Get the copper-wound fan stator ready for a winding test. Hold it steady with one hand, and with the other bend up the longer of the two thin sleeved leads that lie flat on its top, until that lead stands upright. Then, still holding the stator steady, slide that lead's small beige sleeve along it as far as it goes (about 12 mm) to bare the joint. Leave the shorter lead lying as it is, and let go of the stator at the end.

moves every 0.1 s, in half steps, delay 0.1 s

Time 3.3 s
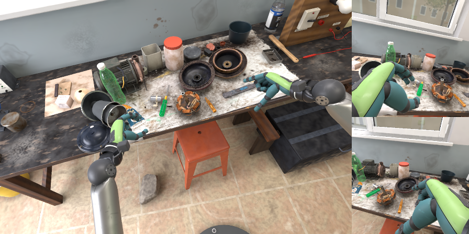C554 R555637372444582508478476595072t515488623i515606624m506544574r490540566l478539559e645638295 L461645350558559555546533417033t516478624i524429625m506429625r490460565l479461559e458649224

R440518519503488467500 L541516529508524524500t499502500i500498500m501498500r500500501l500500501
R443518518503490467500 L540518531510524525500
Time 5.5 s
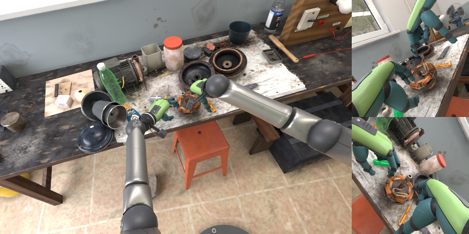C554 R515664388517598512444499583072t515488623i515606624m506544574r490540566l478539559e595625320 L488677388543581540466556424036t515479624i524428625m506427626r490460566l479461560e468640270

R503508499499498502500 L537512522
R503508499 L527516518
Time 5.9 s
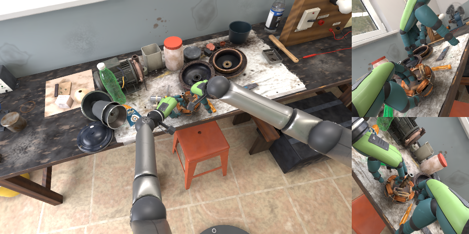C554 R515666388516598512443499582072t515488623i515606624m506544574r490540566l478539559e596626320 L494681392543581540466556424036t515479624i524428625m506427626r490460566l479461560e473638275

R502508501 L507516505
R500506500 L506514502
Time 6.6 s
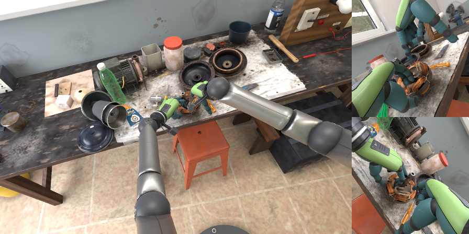C554 R515667388516598512443499582072t515488623i515606624m506544574r490540566l478539559e596626320 L495684393543581540466556424036t515479624i524428625m506427626r490460566l479461560e475638276

Lt500495500i500504500m500506499
Li500504500m500505500
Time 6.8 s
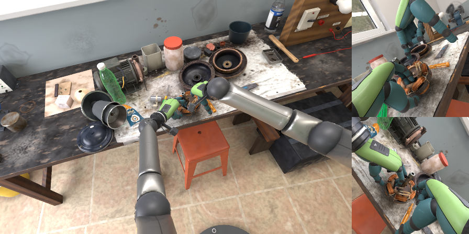C554 R515667388516598512443499582072t515488623i515606624m506544574r490540566l478539559e596626320 L495684392543581540466556424034t515478624i524429625m506429625r490460566l479461560e475638276

Lt500496500i500504500m500499500
Lt500497500i500504500
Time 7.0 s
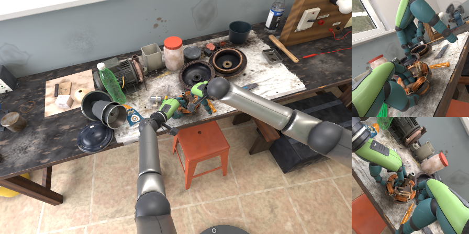C554 R515667388516598512443499582072t515488623i515606624m506544574r490540566l478539559e596626319 L495684392543581540466556424028t515474624i524432625m506431625r490460566l479461560e475638276

Lt500497500i500504500
Lt500499500i500502500
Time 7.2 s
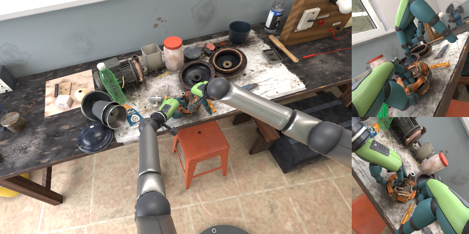C554 R515667388516598512443499582072t515488623i515606624m506544574r490540566l478539559e596626320 L495684392543581540466556424027t515473624i524433625m506429625r490460566l479461560e475638276

Lt501488496i499506498m500507498r500500498l500500499
Lt503473491i498513496m500514496r500500497l501500497
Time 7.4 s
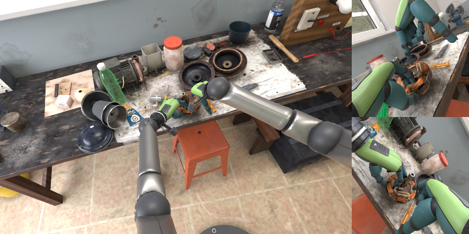C554 R515667388516598512443499582072t515488623i515606624m506544574r490540566l478539559e596626320 L495684392543581540466556424026t515473624i524434625m506429625r490460566l479461560e475638276

Lt504464484i497518493m499518493r500500497
Lr500500497l501499497
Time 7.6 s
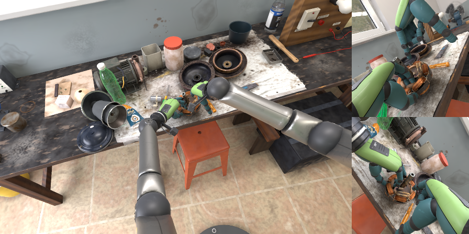C554 R515667388516598512443499582072t515488623i515606624m506544574r490540566l478539559e596626320 L495684392543581540466556424022t515470624i524435625m506432625r490460564l479461558e475638276

Lt505465484i498520493m499518493r500500497
Lr500500497l500500498
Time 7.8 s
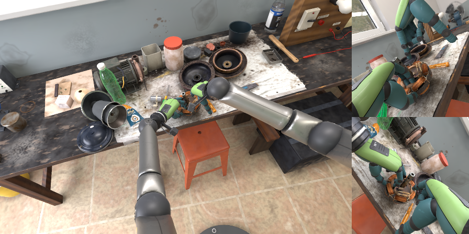C554 R515667388516598512443499582072t515488623i515606624m506544574r490540566l478539559e596626320 L495684392543581540466556424021t514470623i523435625m506432625r490460562l479460556e475638276

Lr500500497l500500498
hold
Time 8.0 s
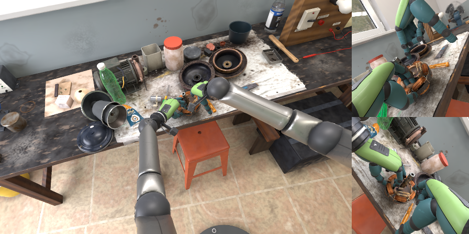C554 R515667388516598512443499582072t515488623i515606624m506544574r490540566l478539559e596626320 L495684392543581540466556424021t515470624i525435625m506432625r490460560l479460554e475638276

Lr500499497l500499498
hold
R500502500
R498510499 Lr500499499l500499498
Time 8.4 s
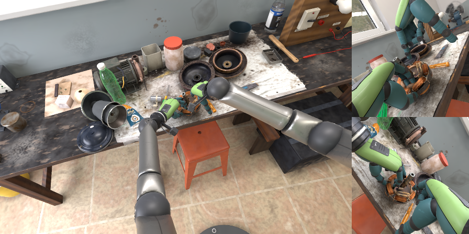C554 R515667388516598512443499582072t515488623i515606624m506544574r490540566l478539559e596626319 L495684392543581540466556424021t515470624i525436625m506432625r490459558l478459553e475638276

R496520501
R495528502
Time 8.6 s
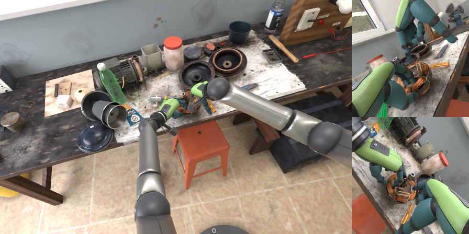C554 R515668388516598512443499582072t515488623i515606624m506544574r490540566l478539559e595627319 L495684392543581540466556424021t515470624i525436625m506432625r490459557l478459551e475638276

R497530503 Lr499499499
R499528504
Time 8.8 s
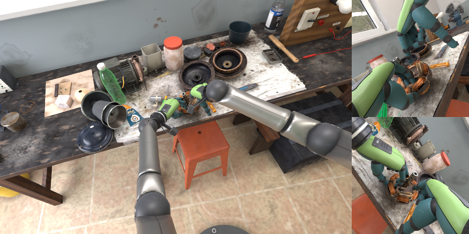C554 R515672388516598512443499582072t515488623i515606624m506544574r490540566l478539559e594627318 L495684392543581540466556424021t515470624i525436625m506432625r490458557l478458551e475638276

R503524503
R504516501
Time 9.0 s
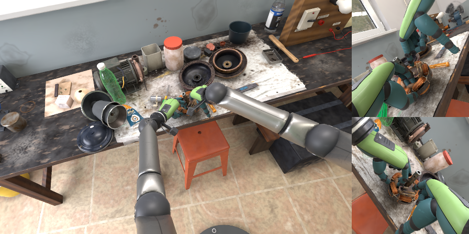C554 R515674389516598512443499582072t515488623i515606624m506544574r490540566l478539559e594628318 L495684392543581540466556424021t515470624i525435625m506432625r490458556l478458551e475638276

R506510500
R505504498
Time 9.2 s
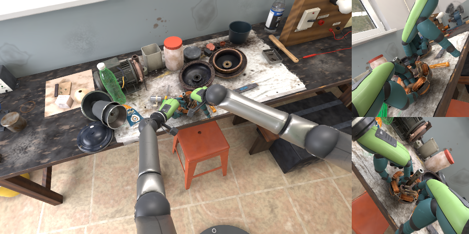C554 R515676389516598512443499582072t515488623i515606624m506544574r490540566l478539559e594628318 L495684392543581540466556424021t515470624i525436625m506432625r490458556l478458551e475638276

R506502496
hold
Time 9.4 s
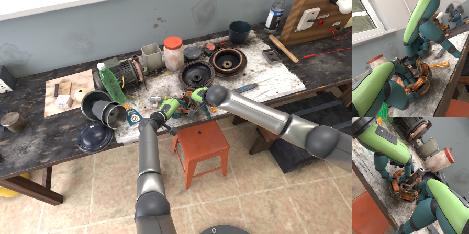C554 R516676388516598512443499582072t515488623i515606624m506544574r490540566l478539559e595629317 L495684392543581540466556424021t515470624i525436625m506432625r490458556l478458551e475638276

R503500499
L499500502
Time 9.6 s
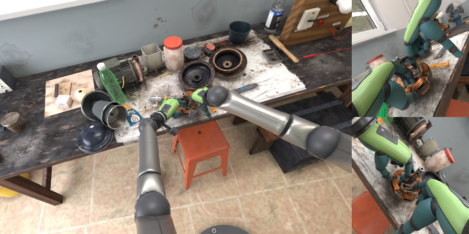C554 R516676388516598512443499582073t515488623i515607623m506544574r490540566l478539559e595629317 L495684392543581540465556424021t515470624i525436625m506432625r490458556l478458551e475638276

Ri500498501
hold
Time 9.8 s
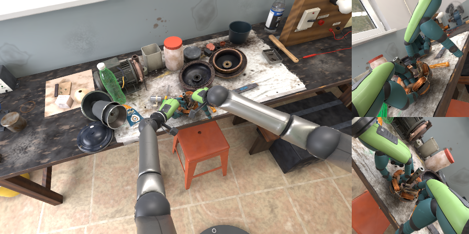C554 R516676388516598512443499582073t515488623i516607623m506544574r490540566l478539559e595629317 L495684392543581540465556424021t515470624i525436625m506432625r490458556l478458551e475638276

hold
R501498498i499497501
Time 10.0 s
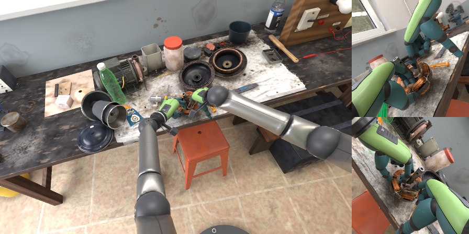C554 R516676388516598512443499582072t515488623i516607623m506544574r490540566l478539559e595629317 L495684392543581540465556424021t515470624i525436625m506432625r490458556l478458551e475638276

R501496498
R501494498
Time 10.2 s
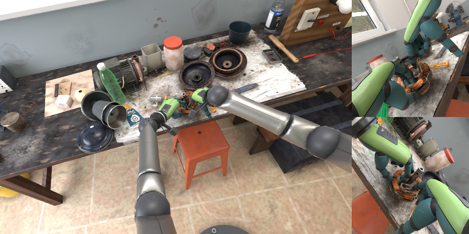C554 R516676388516598512443499582072t515488623i515606623m506544574r490540566l478539559e595629317 L495684392543581540465556424021t515470624i525436625m506432625r490458556l478458551e475638276

R499492497
R497490497i499497501
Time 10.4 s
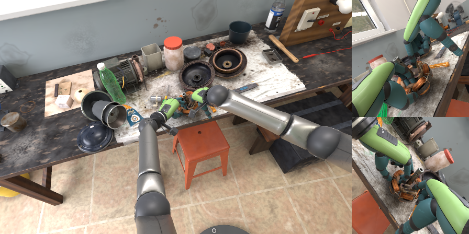C554 R516675388516598512443499582072t515488623i516606623m506544574r490540566l478539559e595629317 L495684392543581540465556425021t515470624i525436625m506432625r490458556l478458551e475638276

R495488496
R494488494
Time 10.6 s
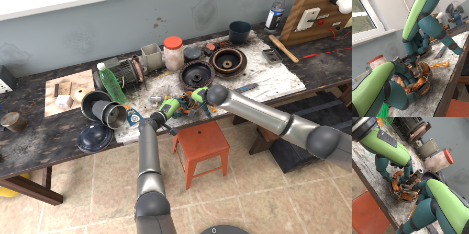C554 R515674387516598512443499582072t515488623i515606623m506544574r490540566l478539559e595628318 L495684392543581540465556425021t515470624i525436625m506432625r490458556l478458551e475638276

R494490494
R496492494i499496501
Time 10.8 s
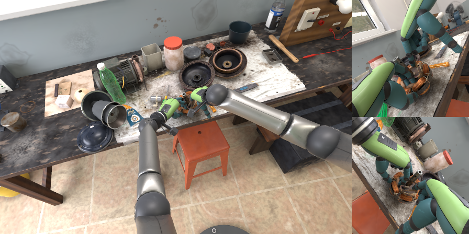C554 R515673386516598512443499582072t515488623i515606623m506544574r490540566l478539559e595628318 L495684392543581540465556425021t515470624i525436625m506432625r490458556l478458551e475638276

R496492494 Lt506465484i496519493r500499500
R492490497
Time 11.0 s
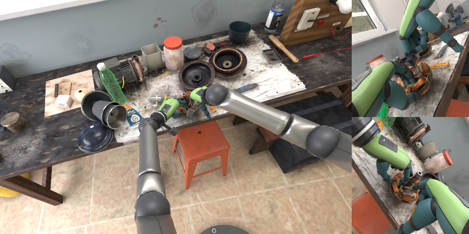C554 R514672386516598512443499582072t515488623i515606624m506544574r490540566l478539559e595628318 L495684392543581540465556425021t515470624i525436625m506432625r490458556l478458551e475638276

R491486501
R495484507
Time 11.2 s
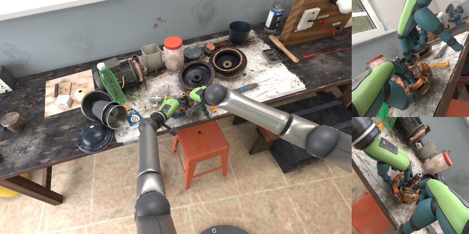C554 R513671386516598512443499582071t515488623i515604624m506544574r490540566l478539559e594628318 L495684392543581540465556425021t515470624i524436625m506432625r490457556l478458551e475638276

R502484511
R512484515i499499500
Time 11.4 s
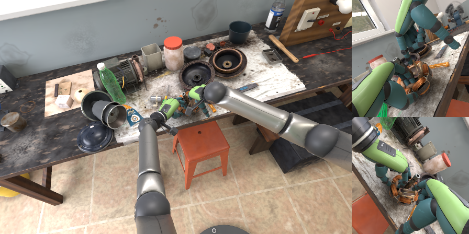C554 R513669387516598512443499582071t515488623i515603624m506544574r490540566l478539559e594627319 L495684392543581540465556424021t515470624i524436625m506432625r490457556l478458551e475638276

R521486514i499500500
R527492503i500502500
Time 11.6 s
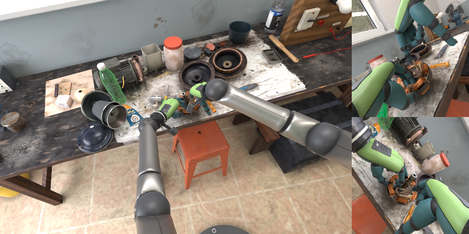C554 R516667389516598512443499582071t515488623i514603624m506544574r490540566l478539559e595626319 L495684392543581540465556424021t515470624i524436625m506432625r490457556l478458551e475638276

R527498490i501503499
R521504484
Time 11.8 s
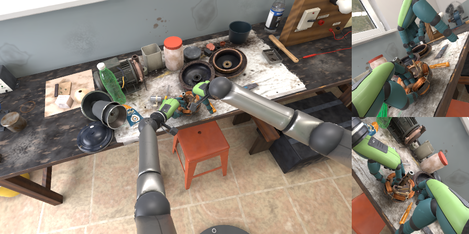C554 R519667388516598512443499582071t515488623i515604624m506544574r490540566l478539559e598627319 L495684392543581540465556424021t515470624i524436625m506432625r490457556l478458551e475638276

R513508481
R506514483
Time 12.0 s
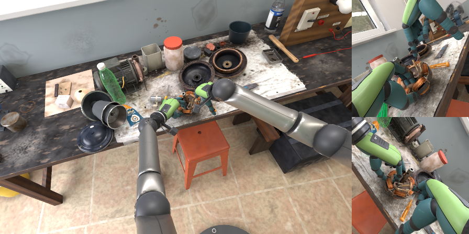C554 R520668386516598512443499582070t515488623i515602625m506544574r490540566l478539559e600629318 L495684392543581540465556424021t515470624i524436625m506432625r490457556l478458551e475638276

R498516487i500504499e506504496
R493516495
